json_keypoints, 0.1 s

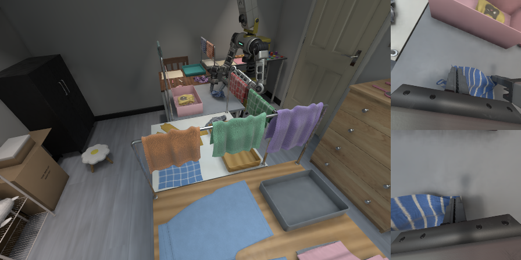R 365 -45 824, 23 13 -96, 36 -93 -3, 2. L 325 119 896, 59 2 -81, 13 -99 7, 2. Base. Camera 802 1453 1583, -12 -76 -64, -98 21 -6
{"right": {"points": [337.4, -60.2, 939.5, 361.5, -34.9, 824.2, 369.5, -55.2, 823.4]}, "left": {"points": [254.0, 116.0, 993.1, 326.0, 107.6, 896.8, 323.1, 129.7, 895.3]}, "base": [0.0, 0.0, 0.000]}

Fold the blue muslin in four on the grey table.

{"right": {"points": [338.6, -59.6, 937.8, 361.6, -34.0, 822.2, 369.9, -54.9, 821.4]}, "left": {"points": [253.9, 115.9, 993.1, 325.9, 107.3, 896.8, 322.9, 130.0, 895.3]}, "base": [0.1, 0.0, 0.000]}
